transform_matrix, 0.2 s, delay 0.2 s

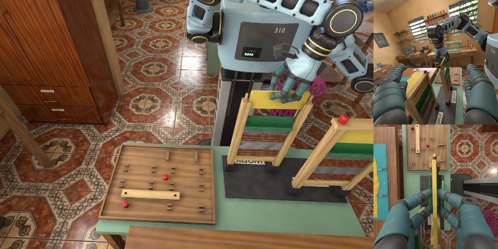R 397 -12 1169, 0 -31 -95, -100 0 0, 5, tips 18 -12 129, 19 9 129, -19 10 129, -19 -11 129. L 315 324 1295, 35 -93 -7, -92 -33 -22, 112, tips 19 66 131, 19 -66 131, -19 -66 131, -19 66 131. Base. Camera 890 -250 1556, -69 -2 -73, -4 100 1
right matrix: -0.001 -1.000 0.000 0.397 -0.952 0.001 -0.306 -0.012 0.306 0.000 -0.952 1.169; gripper: 0.005; thumb: 0.018 -0.012 0.129; index: 0.019 0.009 0.129; middle: -0.019 0.010 0.129; ring: -0.019 -0.011 0.129
left matrix: -0.182 -0.918 0.352 0.315 -0.141 -0.330 -0.933 0.324 0.973 -0.220 -0.069 1.295; gripper: 0.112; thumb: 0.019 0.066 0.131; index: 0.019 -0.066 0.131; middle: -0.019 -0.066 0.131; ring: -0.019 0.066 0.131
base: 0.000 0.000 0.000

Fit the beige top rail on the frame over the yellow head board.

right matrix: -0.008 -0.991 0.132 0.423 -0.975 -0.022 -0.220 -0.086 0.221 -0.131 -0.967 1.217; gripper: 0.047; thumb: 0.018 -0.032 0.131; index: 0.019 0.031 0.131; middle: -0.019 0.031 0.131; ring: -0.019 -0.031 0.131
left matrix: -0.181 -0.918 0.353 0.315 -0.141 -0.330 -0.933 0.323 0.973 -0.219 -0.070 1.295
